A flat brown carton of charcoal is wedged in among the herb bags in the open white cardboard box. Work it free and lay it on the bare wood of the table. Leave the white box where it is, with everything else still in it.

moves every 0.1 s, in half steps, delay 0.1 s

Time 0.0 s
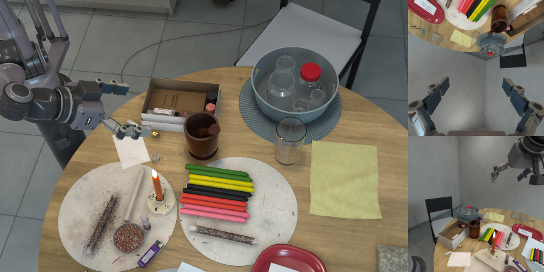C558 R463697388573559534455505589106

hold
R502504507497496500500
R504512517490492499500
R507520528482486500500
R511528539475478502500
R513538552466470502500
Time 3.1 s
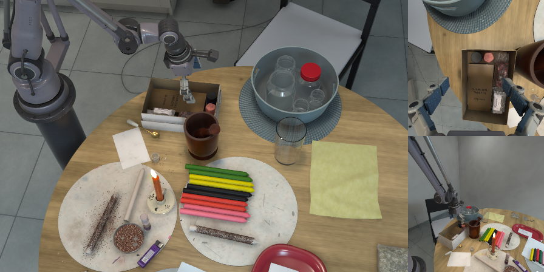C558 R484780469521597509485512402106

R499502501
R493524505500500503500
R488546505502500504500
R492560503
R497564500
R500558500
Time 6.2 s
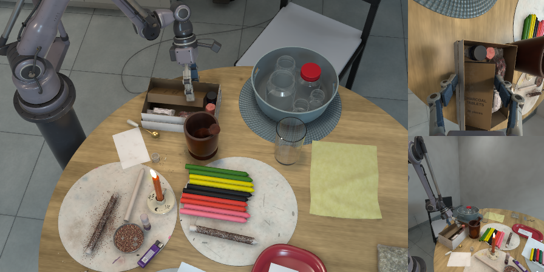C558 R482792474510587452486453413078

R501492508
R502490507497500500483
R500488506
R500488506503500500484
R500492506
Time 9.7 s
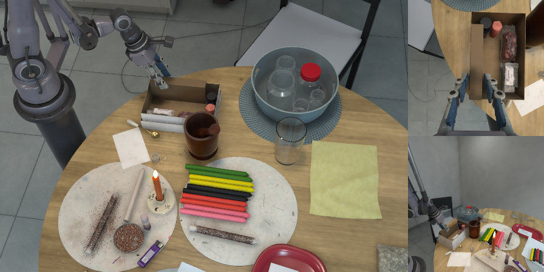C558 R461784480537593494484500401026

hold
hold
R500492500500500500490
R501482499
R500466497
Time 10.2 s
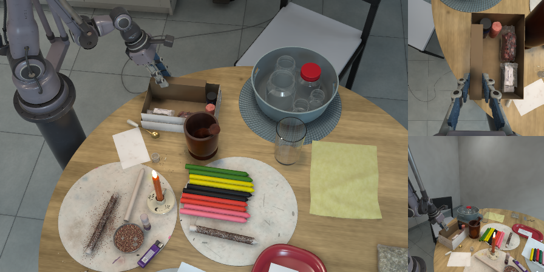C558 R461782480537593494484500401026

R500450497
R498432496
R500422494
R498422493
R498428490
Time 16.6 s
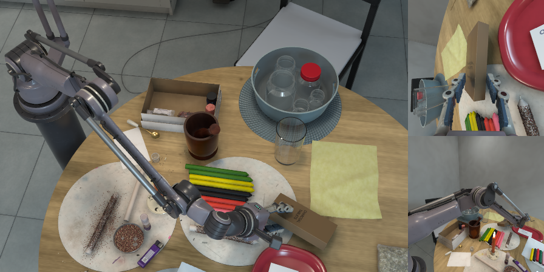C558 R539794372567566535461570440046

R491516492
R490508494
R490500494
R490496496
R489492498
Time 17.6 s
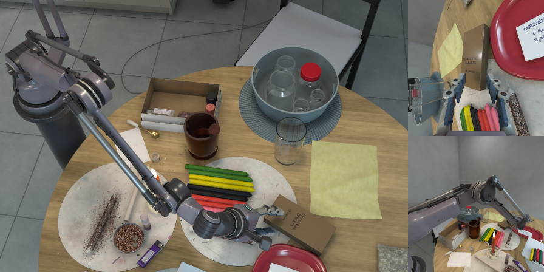C558 R532792371565571527458563435046

R477492544467506513500
R479500548467506513500
R480508547467506513500
R484516545467506513500
R494524537467506513500
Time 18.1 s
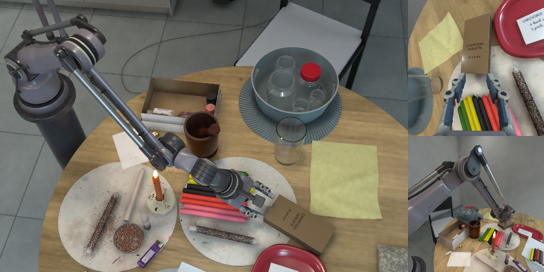C558 R526792384556583499448535422046

R503530530467506513500
R513532519467506513500
R520530507467506513500
R518522500474504512500
R508510499
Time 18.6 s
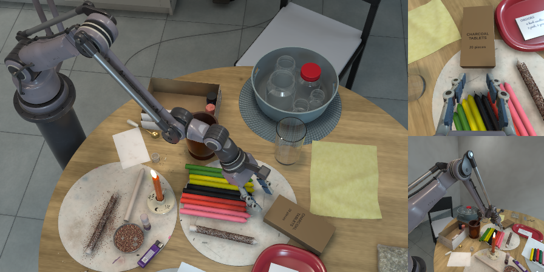C558 R528799389546584473441506419046

hold
R499502499500500500500
hold
R501500493
R502498483500496500500
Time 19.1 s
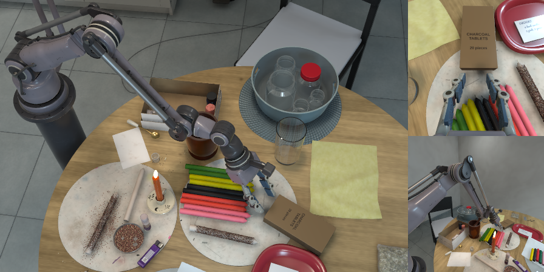C558 R529801389544584468441500420046

R510500474500494500500
R524500470500496500500
R536500471500496500500
R539500471
R539500471500496500500
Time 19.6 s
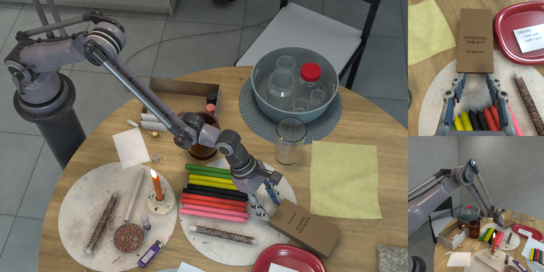C558 R535801382545584469444500417046

R539500471
R539500471499496499500
R539500471
R532500475500498500500
R522500484500498500500
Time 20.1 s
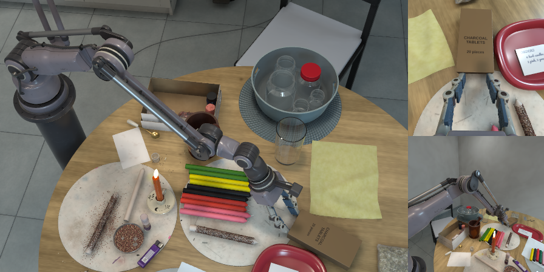C558 R545801374546584470446500416046

R508498494
R496494502
R484482510500500497509
R474462517
R467442522498500496539
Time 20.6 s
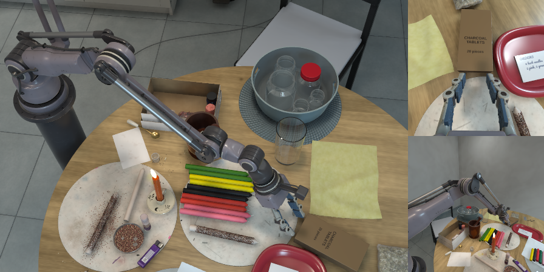C558 R545798374547583471447500415050

R467426522495500493500
R469420520495500493539
R471420517495500493500
R478430513495500493500
R486446509497500495500
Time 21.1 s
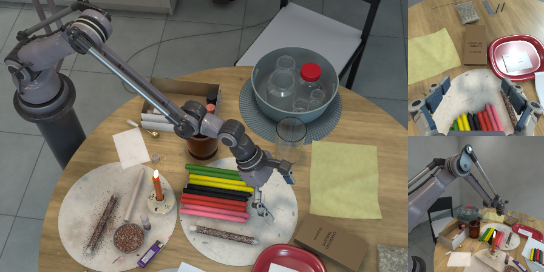C558 R537777379552579468447500415106

R492466506
R497486503499500499500
R500498500
hold
hold
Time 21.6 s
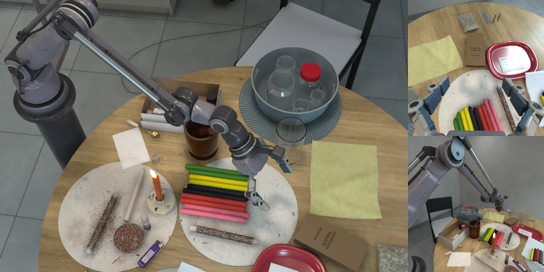C558 R535771380553578467447500415106

hold
hold
hold
hold
hold
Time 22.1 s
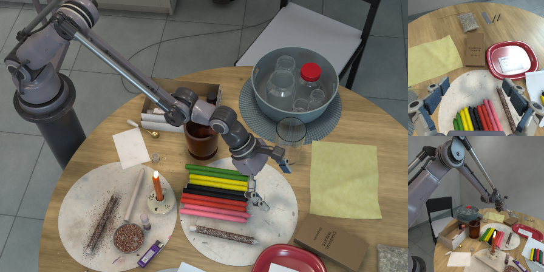C558 R535771380553578467447500415106

hold
hold
hold
hold
hold
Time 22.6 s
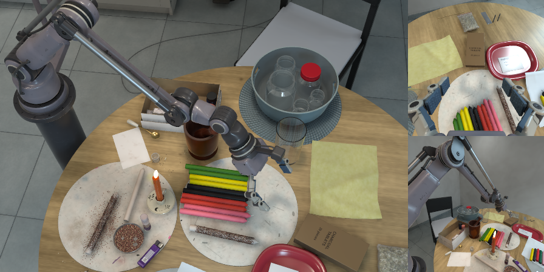C558 R535771380553578467447500415106

done
